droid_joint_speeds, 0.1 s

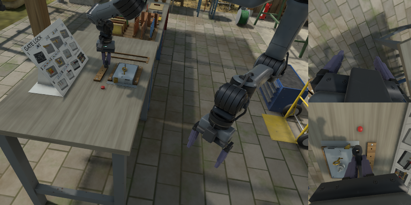R joints 56 -4 114 91 64 -34 -44, 242 -511 128, 0 0 -100, 72 -69 0, 17. L joints -5 0 1 106 2 -91 -3, 440 253 216, 18 0 -98, 0 -100 0, 94. Torso joints 737. Base. Camera 892 382 761, -60 -48 -64, -68 73 10

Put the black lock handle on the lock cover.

[-0.21, 0.11, 0.20, 0.34, 0.11, -0.34, -0.25, 1.00, -0.01, 0.00, 0.00, 0.00, 0.00, 0.00, 0.00, 0.00, 0.001, 0.000, 0.000, 0.00]
